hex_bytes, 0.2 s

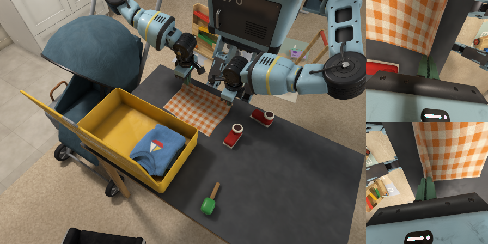R 20 745 737, 6 99 10, -52 11 -85, 2. L 199 744 615, 8 99 13, 52 -15 84, 3. Base. Camera 806, 0 82 57, 100 0 0

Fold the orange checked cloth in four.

7F588C7A385E807801FFF80A75D79879380B802F1F800800800
